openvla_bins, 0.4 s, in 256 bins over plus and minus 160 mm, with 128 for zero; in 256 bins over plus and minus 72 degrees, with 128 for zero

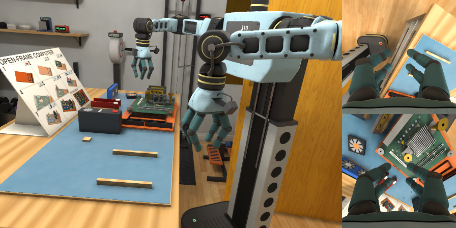R -136 -184 1119, -6 94 35, 64 30 -71, 30, tips 19 -23 131, 19 23 131, -19 23 131, -19 -23 131. L 79 65 568, -6 93 35, -92 8 -37, 31, tips 19 24 131, 19 -23 131, -19 -24 131, -19 24 131. Base. Camera 396, 6 -93 -35

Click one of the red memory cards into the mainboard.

72 154 134 126 157 138 36 128 134 127 128 121 128 128 122 127 128 134 127 128 128 128 128 128 128 71 128 128 128 128 128 128 128 128 128 128 128 128 128 128 128
